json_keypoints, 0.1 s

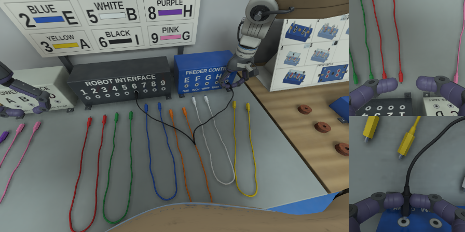R 488 -318 40, 0 0 -100, 0 100 0, 6, tips 0 -12 129, 0 11 130. L 347 274 176, 0 0 -100, 0 100 0, 22, tips 0 19 130, 0 -19 130. Base. Camera 108 -13 415, 59 -11 -80, -18 -98 0
{"right": {"points": [487.4, -317.4, 160.3, 487.8, -330.4, 40.3, 487.7, -304.9, 40.2], "thumb": [0.0, -11.5, 129.3], "index": [0.0, 10.6, 129.8]}, "left": {"points": [346.9, 274.0, 295.9, 347.1, 294.7, 175.9, 347.3, 253.0, 176.0], "thumb": [0.0, 19.5, 130.3], "index": [0.0, -18.8, 130.3]}, "base": [0.0, 0.0, 0.000]}

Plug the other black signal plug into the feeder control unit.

{"right": {"points": [496.7, -318.9, 159.9, 497.2, -329.1, 39.9, 497.1, -309.1, 39.9], "thumb": [0.0, 3.8, 117.6], "index": [0.0, -14.2, 111.5]}, "left": {"points": [346.8, 274.1, 296.0, 347.0, 294.8, 175.9, 347.1, 252.9, 176.0], "thumb": [0.0, 19.4, 130.4], "index": [0.0, -19.1, 130.4]}, "base": [0.0, -0.1, 0.000]}
